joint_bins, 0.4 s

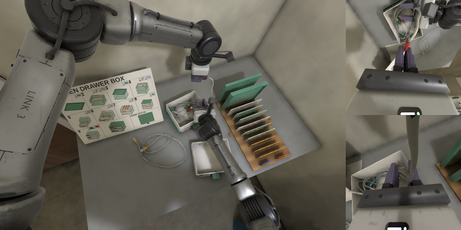R joints 25 9 -47 74 -23 -22 -129, 621 -1 101, 87 38 -32, 40 -92 -1, 25. L joints 105 9 -126 74 117 -64 -23, 606 44 310, 0 0 -100, -97 -23 0, 5. Torso joints 577. Base. Head 17 66. Camera 217 18 803, 39 12 -91, 30 -95 0

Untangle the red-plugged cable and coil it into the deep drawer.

114 155 121 191 143 93 120 216 128 128 128 128 128 128 128 0 127 128 128 128 128 128
